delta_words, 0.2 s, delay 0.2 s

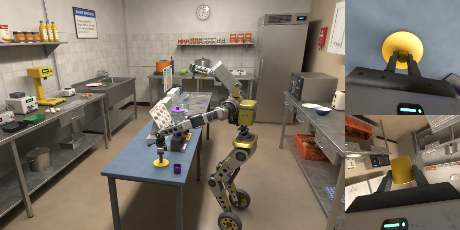R 326 363 2436, 64 41 66, -72 0 70, 53. L -99 841 1477, 0 100 0, -3 0 100, 27. Base. Camera 875, -1 32 95, 100 2 0

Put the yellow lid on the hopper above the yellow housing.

R right 0 close 10 L up 10 tipaway 0 close 27 B500500500
